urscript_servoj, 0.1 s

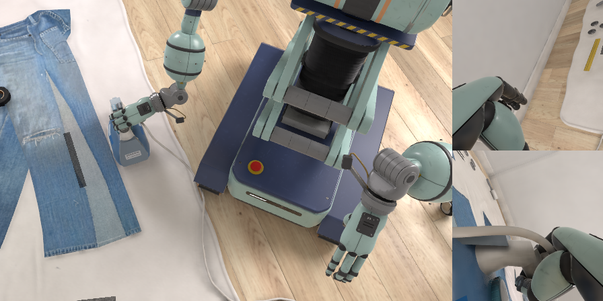R joints -17 34 -30 61 -78 -59 115, 278 -551 149, 22 -70 -68, 84 -21 49, 0, tips 23 43 120, 20 56 122, 5 46 122, -12 52 122. L joints 31 33 -42 120 19 -91 50, 511 151 474, 0 0 -100, -100 0 0, 96, tips 15 12 123, 21 -106 124, 4 -106 125, -13 -107 122. Torso joints 15. Camera 886 -38 1347, -49 -12 -87, -38 92 9
servoj([-0.2925, 0.5964, -0.5151, 1.0705, -1.3581, -1.0337, 2.0076]) # right
rq_move(255) # right
set_thumb([0.023, 0.043, 0.120]) # right
set_index([0.020, 0.056, 0.122]) # right
set_middle([0.005, 0.046, 0.122]) # right
set_ring([-0.012, 0.052, 0.122]) # right
servoj([0.5491, 0.5787, -0.7374, 2.0866, 0.3366, -1.5937, 0.8640]) # left
rq_move(0) # left
set_thumb([0.015, 0.012, 0.123]) # left
set_index([0.021, -0.106, 0.124]) # left
set_middle([0.004, -0.106, 0.125]) # left
set_ring([-0.013, -0.107, 0.122]) # left
set_torso([0.015])

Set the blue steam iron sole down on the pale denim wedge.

servoj([-0.2004, 0.5527, -0.5436, 0.9939, -1.3829, -1.0096, 1.9452]) # right
set_thumb([0.019, 0.064, 0.110]) # right
set_index([0.020, 0.046, 0.118]) # right
set_middle([0.005, 0.041, 0.120]) # right
set_ring([-0.013, 0.052, 0.122]) # right
servoj([0.5477, 0.5802, -0.7364, 2.0877, 0.3371, -1.5922, 0.8643]) # left
